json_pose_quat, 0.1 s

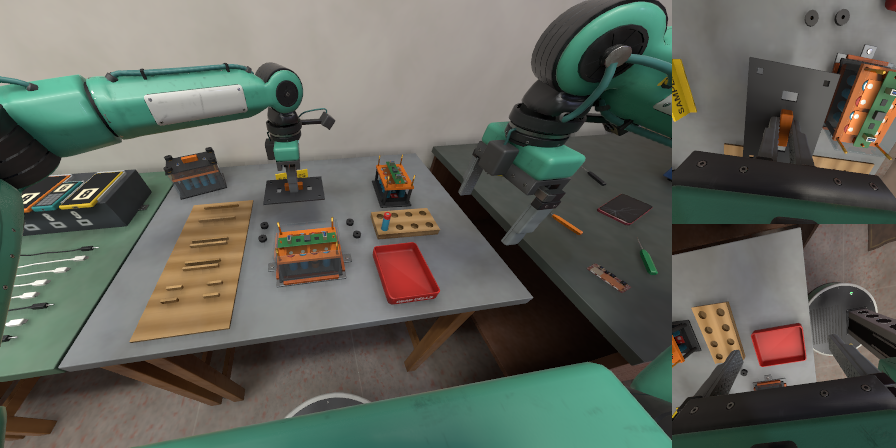R 372 -297 215, 0 0 -100, -100 0 0, 110. L 604 24 136, -1 0 -100, -100 1 1, 13. Base. Head -8 45. Camera 135 -13 456, 70 -10 -71, -14 -99 0
{"right": {"position": [0.372, -0.297, 0.215], "rotation": [0.003, 0.707, -0.707, 0.000], "gripper": 0.110}, "left": {"position": [0.604, 0.024, 0.136], "rotation": [0.002, 0.705, -0.709, -0.003], "gripper": 0.013}, "base": [0.000, 0.000, 0.000], "head": [-0.144, 0.779]}

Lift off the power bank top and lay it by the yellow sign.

{"left": {"position": [0.656, 0.032, 0.125], "rotation": [-0.001, 0.705, -0.709, 0.000], "gripper": 0.000}, "head": [-0.142, 0.779]}
